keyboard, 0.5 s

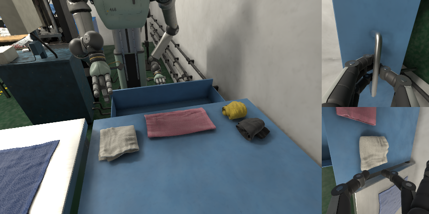R -225 380 540, 20 79 -58, 25 -61 -75, 24, tips 0 -22 145, 23 102 129, 0 20 146, -23 103 129. L -3 640 1002, 20 28 -94, -5 96 27, 0, tips 0 8 144, 23 1 145, 0 -9 147, -23 1 145. Base. Camera 1378, -1 62 78, 100 2 0

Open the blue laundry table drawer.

R> x1 L> w1 z29 thumb 0 19 1 index 0 -22 1 middle 0 -15 0 ring 0 -22 1
